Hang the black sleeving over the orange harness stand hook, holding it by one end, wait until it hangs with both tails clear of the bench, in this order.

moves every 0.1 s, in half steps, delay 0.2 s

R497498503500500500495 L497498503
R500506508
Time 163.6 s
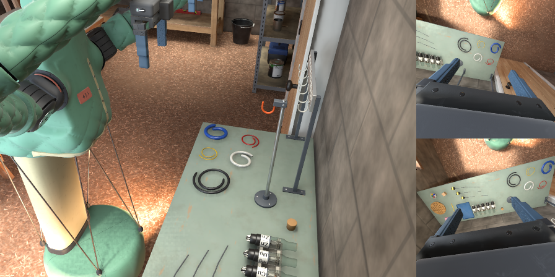C537 R472588434500600500522500598110e383590367 L494594549500600500522500598110e497597660

R502518518500500500490
R508538533500504500500
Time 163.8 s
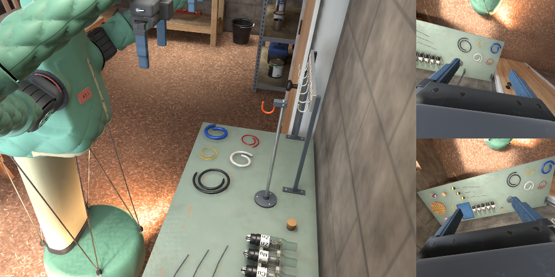C537 R472588435500600500522500598110e383591367 L494594548500600500522500598110e497597660

R512560547500508500495e523504502 L499498504
R515574554500512500500e526502504
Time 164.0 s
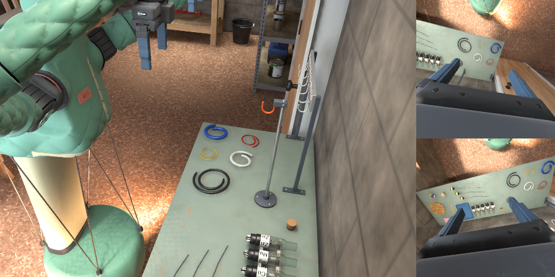C537 R473592437500600500523500597100e384591367 L494594548500600500522500598110e497597660

R517582560500520500495e530502505
R517586562500528500500e535502508
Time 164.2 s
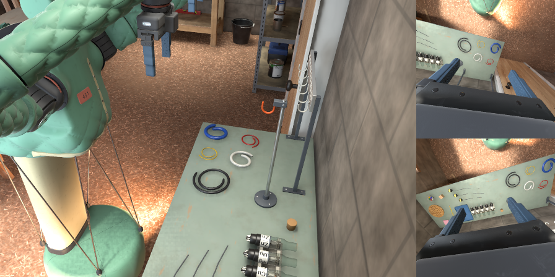C537 R475600443500600500527500596095e386591367 L494595549500600500522500598110e497597660

R515582560500532498495e535498510
R514574554500534498500e536496512
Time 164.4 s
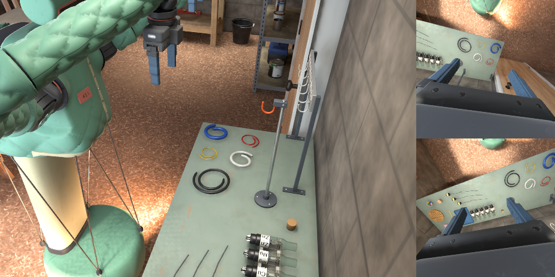C537 R477610449499600500536500593090e389591368 L494595549500600500521500598110e497597660

R512566549502536500495e534494512
R514564546502538500500e534492514
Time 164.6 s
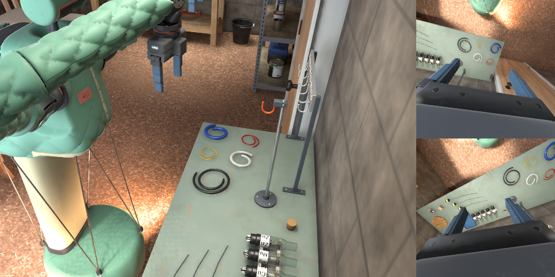C537 R479618455500600499548501588085e391591369 L494594549500600500522500598110e497597660

R513558544500536498495e537490516
R511558545500536500500e539490517
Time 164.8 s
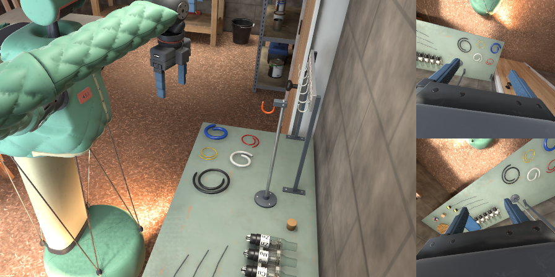C537 R481625459500600500559500580080e394590370 L494594549500600500522500598110e497597660

R512558547500536500495e542490518
R513558544500536500500e542490520
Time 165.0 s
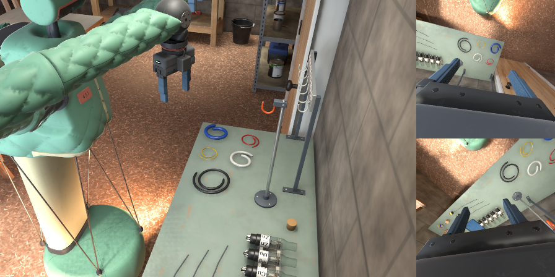C537 R482632464500600500570501572075e397588372 L494594549500600500522500598110e497596660

R511558543500536498494e543490522
R511560543501538498500e543490522
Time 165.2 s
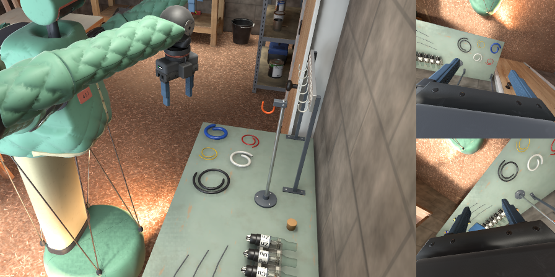C537 R484639468499600499579501562070e401587374 L494595549500600500522500598110e497597660

R511558545501536498495e548490525
R511558543500536500500e550488529
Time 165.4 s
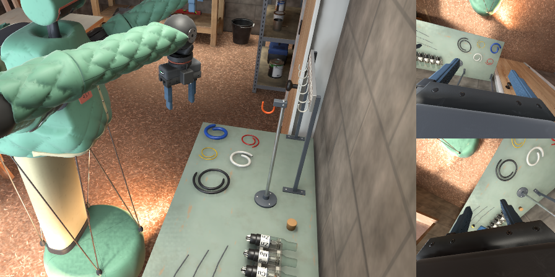C537 R485645473500600500587500550064e404585376 L494595549500600500522500598110e497597660

R511558543500536500495e553490530
R513558542500536500500e553492530
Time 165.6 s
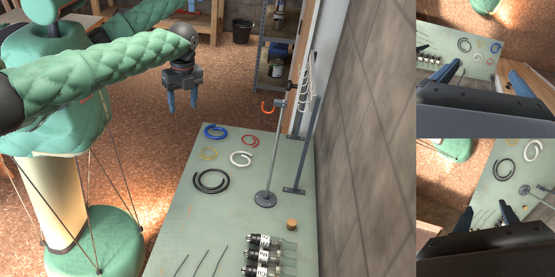C537 R487652477500600500592500538059e409584379 L494595549500600500522500598110e497597660

R511558543500536500495e556492534
R511558543500536500500e556492535
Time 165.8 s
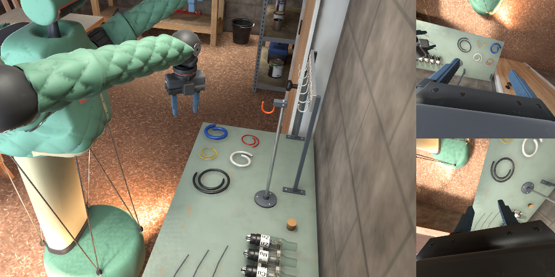C537 R488658481500600500597500525054e413582382 L494595549500600500522500598110e497597660

R511558543501536498495e557494537
R511560543501536498500e559496539
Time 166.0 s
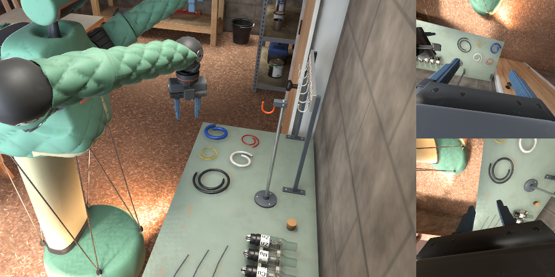C537 R490665486499600499599501512049e419581386 L494595549500600500522500598110e497596660

R510558541500536498495e560496543
R512560540500536500500e563498546
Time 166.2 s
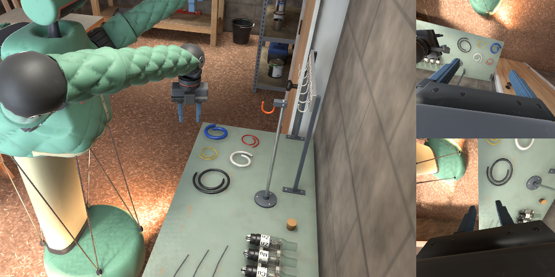C537 R491671490500600500600500499044e424580390 L494595549500600500522500598110e497596660

R512558540500536500495
R512560540500536500500
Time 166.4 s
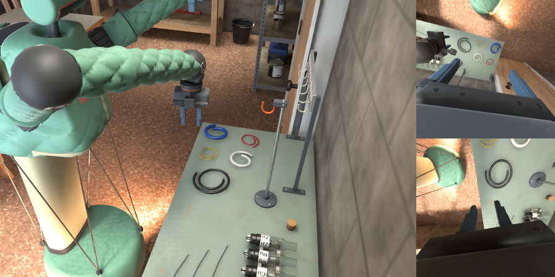C537 R492677493500600499599500488039e427579392 L494595549500600500522500598110e497596660

R510560539501536498495
R509564537501538498500e560508549
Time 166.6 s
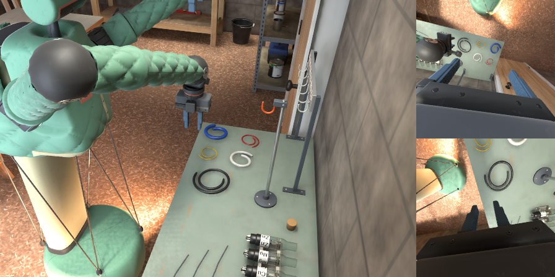C537 R494685499499600499596500472034e435578400 L494595549500600500522500598110e497596660

R508564533500536498495e559508553
R508574533500536500500e565516556
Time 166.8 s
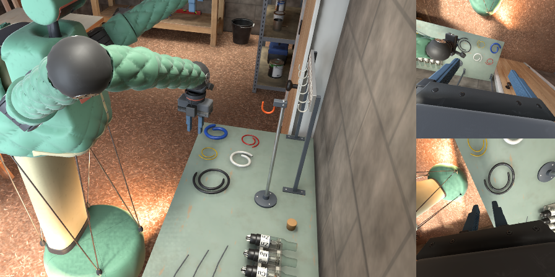C537 R496692503500600500591500459029e441578405 L494595549500600500522500598110e497596660

R508584533502536500500e570536549
R508594531502534500500e577568528
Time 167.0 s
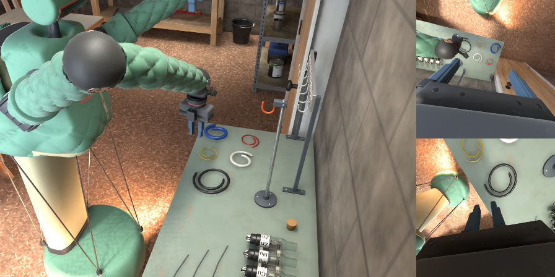C537 R496698505500600499587500450024e444578408 L494595549500600500522500598110e497596660

R507602527500528498500e580584525
R507600521500520498500e573596511
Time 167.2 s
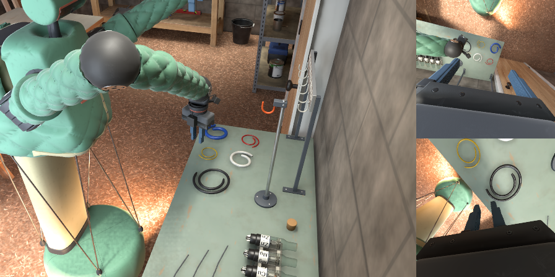C537 R498710510499600500577500437024e455584415 L494595549500600500522500598110e497596660

R502598516502514500500e563600505
R498590509502508500500e550588504
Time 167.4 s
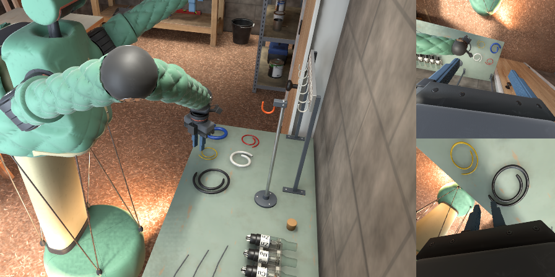C537 R499721512500600499572500431024e462593416 L495595549500600500522500598110e497596660

R497576505e539592492
R499554502e527586485
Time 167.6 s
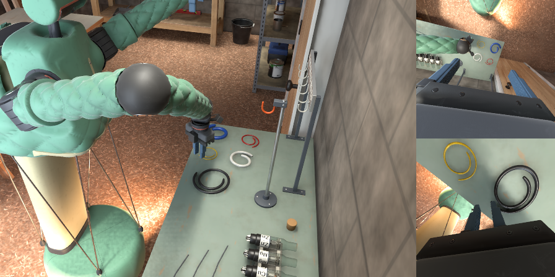C537 R499732514499600500569501428024e467602417 L495595549500600500522500598110e497596660

R500532500e516556490
R498514499
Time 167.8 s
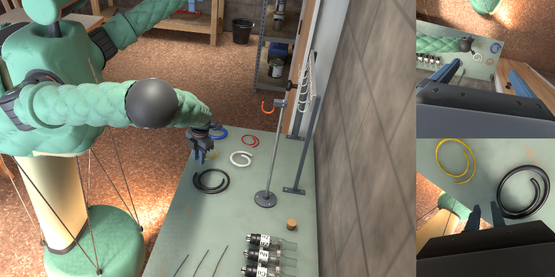C537 R499737514499600500569500428024e469606416 L494595549500600500522500598110e497596660

R498504499
hold
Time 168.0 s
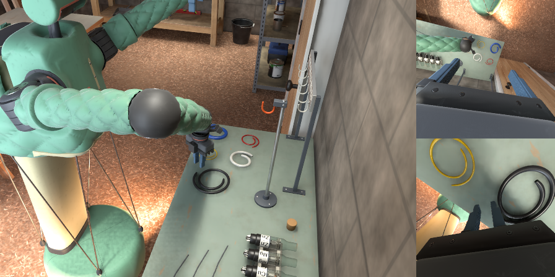C537 R499740514499600500569500428024e471612415 L494595549500600500521500598110e497596660

R498498499
hold
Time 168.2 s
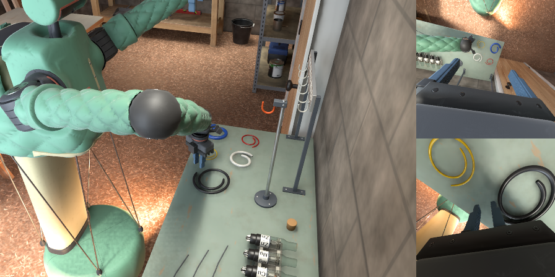C537 R499740514500600500569500428024e471613415 L494595549500600500522500598110e497596660

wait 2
R495494497
hold
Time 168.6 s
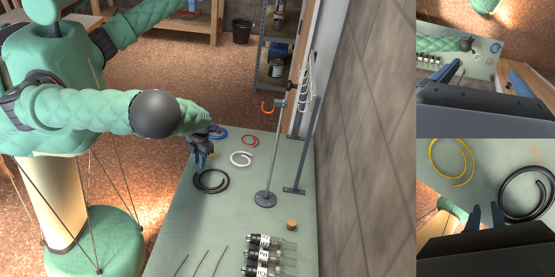C537 R499740514500600500570500428024e471613415 L494595549500600500522500598110e497596660

hold
R498498499
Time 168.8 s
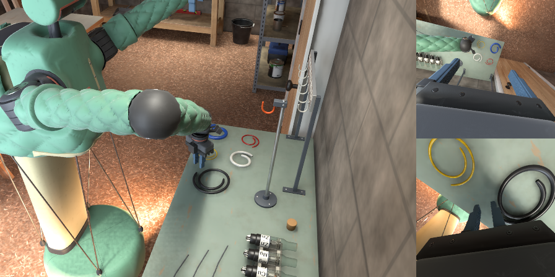C537 R499740514500600500570500428024e470612415 L494595549500600500522500598110e497596660

hold
R498500499
R500504498500502500500
R500506500
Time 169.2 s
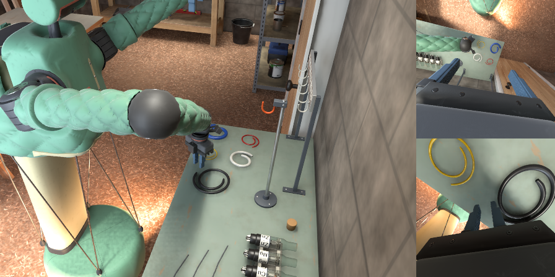C537 R499740514500600500570500428024e470612415 L494595549500600500522500598110e497596660

R500508500500502500500
R500508500
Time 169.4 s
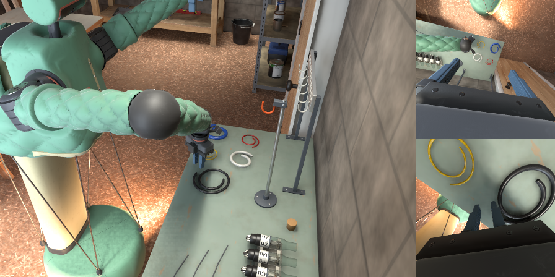C537 R499741514500600500569500428024e471613415 L494595549500600500522500598110e497596660

R498510499
R498508499
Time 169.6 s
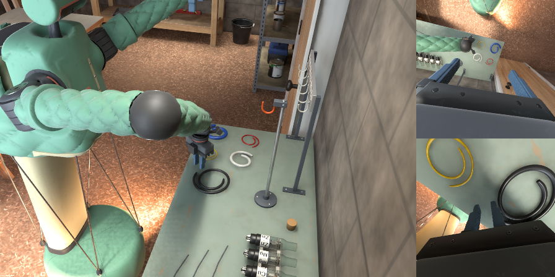C537 R499742514499600500569500427024e471613415 L494595549500600500522500598110e497596660

R498508499
R498508500
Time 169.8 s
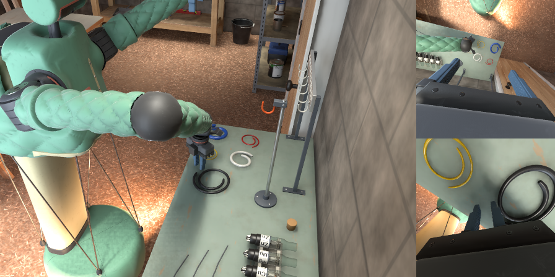C537 R499743514499600500568500427024e472615415 L494595549500600500522500598110e497596660

R498508500
R498508499
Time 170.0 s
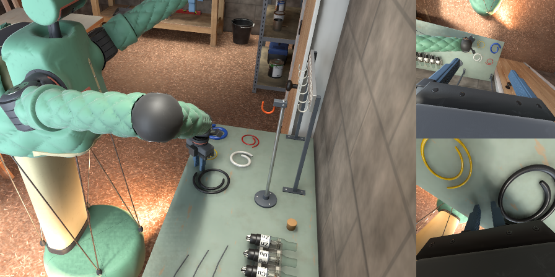C537 R499744514499600500568500427024e472616416 L494595549500600500522500598110e497596660

R498508499
R498498499
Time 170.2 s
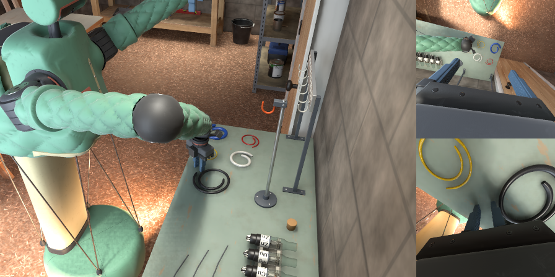C537 R500745514499600500568500427024e472616416 L494595549500600500522500598110e497596660

hold
hold
